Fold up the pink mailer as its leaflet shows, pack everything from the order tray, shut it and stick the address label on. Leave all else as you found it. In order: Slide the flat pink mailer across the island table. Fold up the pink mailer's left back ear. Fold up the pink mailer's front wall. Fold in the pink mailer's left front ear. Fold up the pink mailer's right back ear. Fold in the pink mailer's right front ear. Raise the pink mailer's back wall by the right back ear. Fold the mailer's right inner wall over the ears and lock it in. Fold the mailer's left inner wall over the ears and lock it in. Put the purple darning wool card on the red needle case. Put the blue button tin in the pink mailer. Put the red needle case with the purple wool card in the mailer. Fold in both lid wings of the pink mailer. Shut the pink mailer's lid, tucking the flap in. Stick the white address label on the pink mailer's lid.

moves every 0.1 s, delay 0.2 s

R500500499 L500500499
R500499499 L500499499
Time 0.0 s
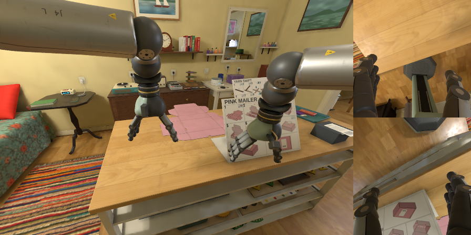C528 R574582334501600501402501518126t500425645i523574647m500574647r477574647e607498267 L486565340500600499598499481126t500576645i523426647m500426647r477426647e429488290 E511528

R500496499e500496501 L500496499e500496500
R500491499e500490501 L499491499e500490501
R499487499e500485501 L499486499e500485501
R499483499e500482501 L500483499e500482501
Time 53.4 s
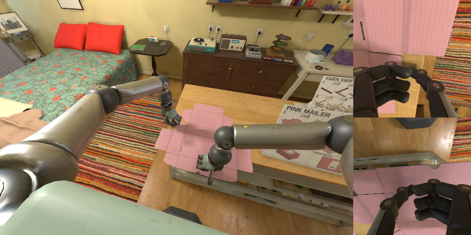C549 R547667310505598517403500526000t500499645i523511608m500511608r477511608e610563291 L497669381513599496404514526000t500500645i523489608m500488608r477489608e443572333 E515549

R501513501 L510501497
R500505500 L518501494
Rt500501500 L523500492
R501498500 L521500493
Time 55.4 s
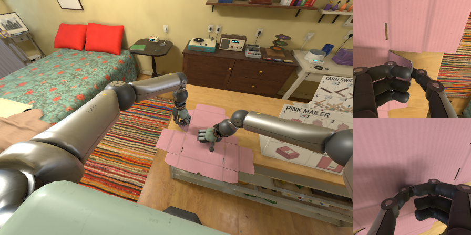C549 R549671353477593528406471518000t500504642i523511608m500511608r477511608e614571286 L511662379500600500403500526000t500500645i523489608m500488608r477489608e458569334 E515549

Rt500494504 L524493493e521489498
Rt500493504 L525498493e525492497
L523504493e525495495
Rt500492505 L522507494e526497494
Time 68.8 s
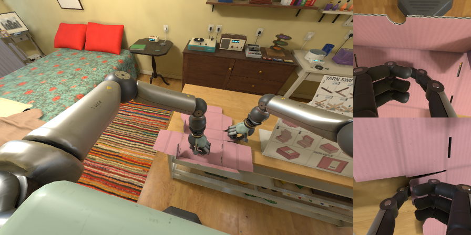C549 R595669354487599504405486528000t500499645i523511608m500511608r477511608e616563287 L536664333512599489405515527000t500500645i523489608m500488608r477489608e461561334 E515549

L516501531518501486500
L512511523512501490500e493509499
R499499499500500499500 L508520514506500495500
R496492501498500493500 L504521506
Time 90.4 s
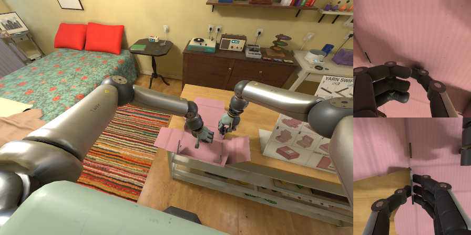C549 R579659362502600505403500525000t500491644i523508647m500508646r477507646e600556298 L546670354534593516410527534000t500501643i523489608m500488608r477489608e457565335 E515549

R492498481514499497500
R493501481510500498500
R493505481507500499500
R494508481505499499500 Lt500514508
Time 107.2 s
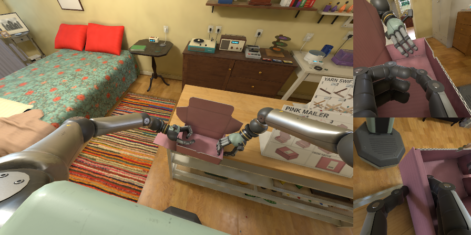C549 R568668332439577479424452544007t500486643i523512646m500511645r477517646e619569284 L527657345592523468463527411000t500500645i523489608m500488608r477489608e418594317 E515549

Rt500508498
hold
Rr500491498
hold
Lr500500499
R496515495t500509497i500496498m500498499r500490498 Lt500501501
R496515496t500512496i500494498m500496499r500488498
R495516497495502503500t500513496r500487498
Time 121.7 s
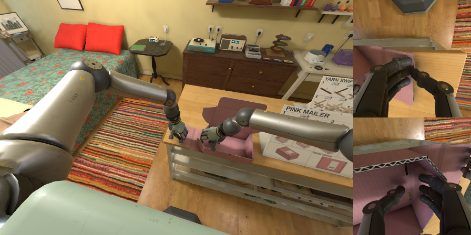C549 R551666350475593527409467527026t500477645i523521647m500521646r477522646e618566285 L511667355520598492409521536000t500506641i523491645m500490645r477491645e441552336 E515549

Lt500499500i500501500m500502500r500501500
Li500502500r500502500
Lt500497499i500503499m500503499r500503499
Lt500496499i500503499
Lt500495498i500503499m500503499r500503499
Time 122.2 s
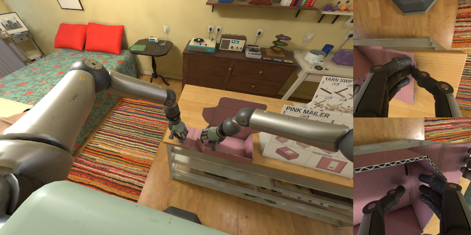C549 R551666350475593527409467527026t500477645i523521647m500521646r477522646e618566285 L511667355520598492409521536000t500506642i523491645m500491646r477491645e441552336 E515549

R504500498 Lt500496499r500502500
R516499496 Lt500503501i500498501m500499500r500498501
R526499494 Lt500506503i500498502m500501501r500498502
R530499494e516492487 Li500501502m500503501r500501502
R532499495e515492487 Li500503501
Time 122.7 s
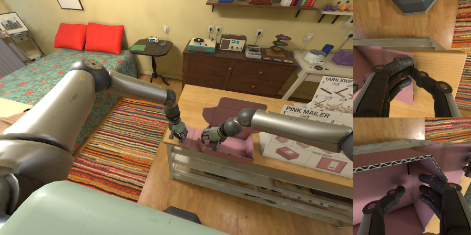C549 R554665350475593527409468527026t500477645i523521647m500521646r477522646e620565283 L511667355520598492409522536000t500505642i523493645m500490646r477493645e441552335 E515549

R538499496499498501500 Li500505500m500505500r500504500
R543500496498497501500 Lt500492497i500504498m500505498r500504498
R546500498498497501500 Lt500488495i500505497m500506497r500506497
R544502498498497501500 Lt500487494i500505497m500506497
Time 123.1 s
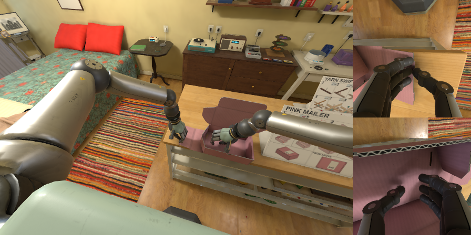C549 R569665348474593526409467526026t500477645i523521647m500521646r477522646e628563276 L511667355520598492409522536000t500510645i523494647m500493647r477493647e441552336 E515549

R531507498 Lt500489495
R519513499 Lt500490495i500503499m500508497r500502499
R508516499500500500500 Lt500490495m500509496r500502499
R501514499 Lt500489494i500502499m500510496r500502499
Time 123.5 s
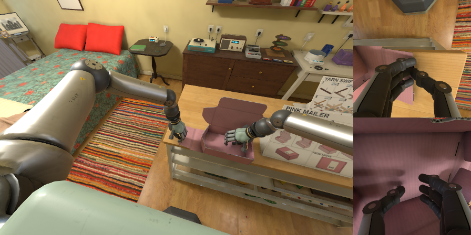C549 R586666347471593523409466523026t500477645i523521647m500521646r477522646e632562271 L511667355520598492409521536000t500505643i523499644m500492647r477499644e441552336 E515549

Rt500497501 Lt500488494r500502500
Lt500492497i500499501m500508497r500500501
Rt500493503 Lt500497499i500497502m500506498r500497502
Rt500491503 Lt500499500i500495503m500505499r500495502
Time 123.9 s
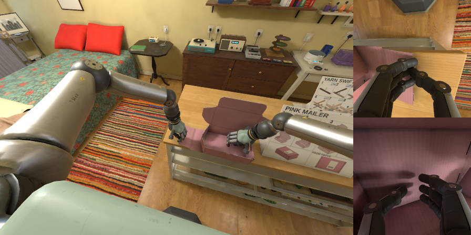C549 R590670348472593523408467523021t500482643i523521647m500521646r477522646e632564271 L511667355520598492409521536000t500504643i523501643m500492647r477501643e441552336 E515549

Rt500490504 Lt500498499i500497501m500505498r500496501
Rt500489504 L502495500499498497500t500499499i500497501m500504498r500496501
Rt500489505 L506485501497494492500t500508500i500490501m500496499r500490501
Rt500488505 L516482502496492488500t500517501i500481501m500488499r500482501
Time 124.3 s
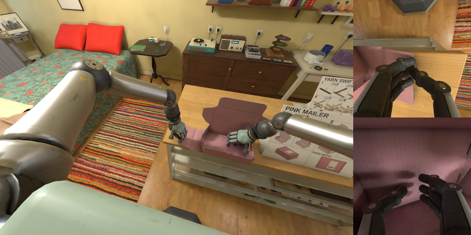C549 R589669348472593523408467523021t500482642i523521647m500521646r477522646e632563271 L511667355520598492409521536000t500505644i523497645m500491648r477497645e441552336 E515549

Rt500487505 L533490503496495487500t500520501i500479501r500481501
Rt500487504 L546498502496499486500t500501500i500499500m500501500r500500501e512514501
Rt500488504 L556503500496501486500t500491498i500503500m500502500r500503500e523519502
L558505496497501488500t500481497i500502500m500499500r500502500e525520500
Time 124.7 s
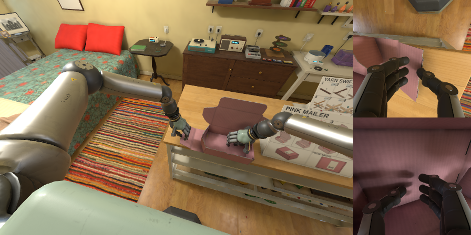C549 R590669348473593523408468523024t500479644i523521647m500521646r477522646e633563272 L518661356534593490410536526023t500525646i523482646m500484646r477482646e437553336 E515549

L554505491t500480496i500494500m500493500r500494500e528517500
Rt500496503 L552504488t500479495i500490500m500489500r500490500e532514500
Rt500498502 L552504486500501495500t500478494i500490500m500489500r500489500e531511498
Rt500500502 L545504488t500473493
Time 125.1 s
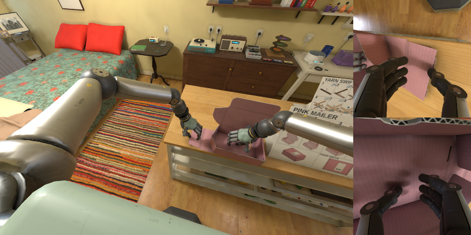C549 R591668349474594523408469523032t500471646i523521647m500521646r477522646e633563272 L536663356544589486415546524041t500541648i523482647m500483646r477483647e447559336 E515549

Rt500502501 L530502491t500468493r500496500
Rt500504501 L509498497t500475495i500487500m500487500r500488500
Rt500505501 L485492503t500479495i500485500m500485500r500485500
Rt500505500 L467489507t500485497i500483500m500484500r500484500
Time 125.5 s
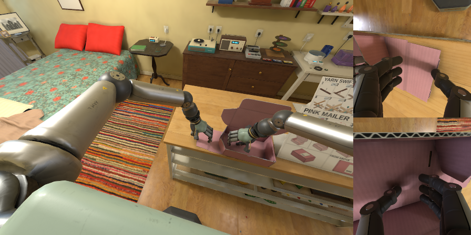C549 R591668349475594523408470523033t500470646i523521647m500521646r477522646e633562272 L548664353544589487414546524057t500547646i523473647m500472646r477472647e457561336 E515549

Rt500505500 L454490509t500500499i500486500m500486500r500486500
Rt500503500 L449491507499497496500t500520503i500487500m500487500r500487500e448491495
L448493501499491493500t500527503i500488500m500488500r500488500e438496489
Rt500498502 L447495494499486490500t500526502i500488500m500488500r500488500e428504480
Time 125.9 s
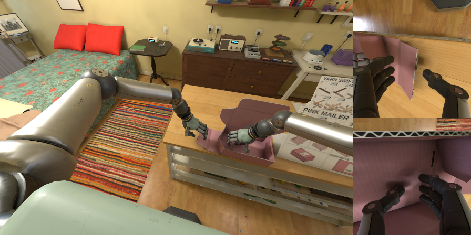C549 R590668348474594523408469523026t500477645i523521647m500521646r477522646e632563272 L534659355547587486416549525057t500530642i523456647m500456647r477456647e441558336 E515549

L449497490498485489500t500520500i500488500m500489500r500488499e429507472
Rt500493503e498502502 L450499490498484489500t500515499m500491499e434508466
Rt500490503 L453504490499484489500e442509463
Rt500488504 L461510490499485489500m500498500
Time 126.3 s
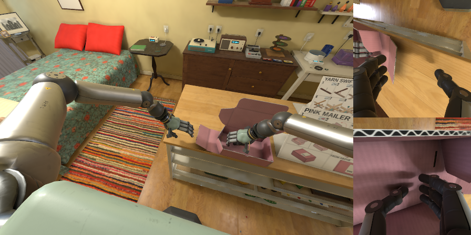C549 R589669348473593523408467523019t500484643i523521647m500521646r477522646e632563271 L512656354560580495421560509098t500557646i523441647m500441647r477441647e412558327 E515549

Rt500486504 L472516491500487489500t500502500
Rt500485504 L482521493502489489500
Rt500484504 L486527494502490489500
Rt500483504 L488530494502490489500
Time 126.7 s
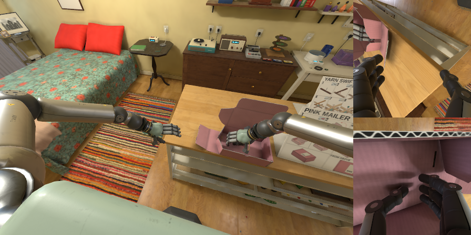C549 R589669348472593523408467523019t500484643i523521647m500521646r477522646e632563272 L496659351572569509432572491112t500565645i523436647m500436646r477437646e392563312 E515549

Rt500482504 L489531493503490489500
Rt500482504 L492525495502491492500
Rt500481504 L496513497501495496500
L500503499
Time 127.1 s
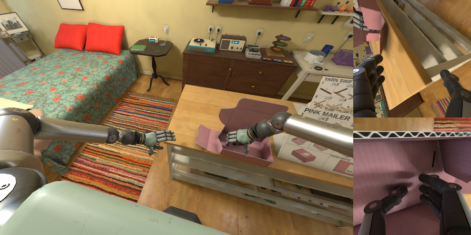C549 R589669348471593523409466523021t500482643i523521647m500521646r477522646e632563272 L490671348580556523446583484112t500566645i523436647m500436647r477437646e389574306 E515549

Rt500481504
hold
Rt500480504
hold
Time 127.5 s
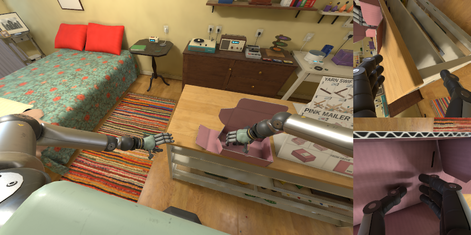C549 R588669348471593523409466523023t500480643i523521647m500521646r477522646e632563272 L489674348580553527450585483112t500566645i523436647m500436647r477437646e389577304 E515549

L502500500
Rt500480504 L503500500
L502501500
Rt500479505
hold
R503508496499500500500t500477504i500502500m500502500r500501500 L501498499500501501500
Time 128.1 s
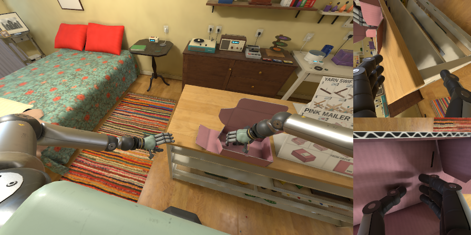C549 R588669348471593523409466523023t500480643i523521647m500521646r477522646e632563272 L489674348580553527450585483112t500566645i523436647m500436647r477437646e389577305 E515549

R504497496497500499500t500473503i500505500m500505500r500504500 L502481499497504510500
R506484496496501498500t500473503 L503462498495507520500e494459509
R513475493497501498500t500479501 L503456500495510524500
R522472489498500497500t500504499 L499461504495511525500
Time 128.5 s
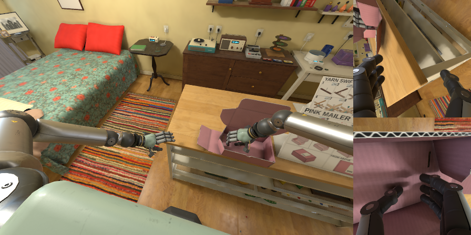C549 R589667347473594520408468524040t500466647i523524647m500524646r477524646e632562272 L490668348576561522441579483112t500566645i523436647m500436647r477437646e388573305 E515549

R530474486498500496500t500514498r500501500 L497470508497512526500
R536478484498501495500t500516498 L497480511500513526500
R539481482498501495500t500511499e513482482 L497486513501513526500
R540483481498500495500t500506499 L496488514501513526500e548472534
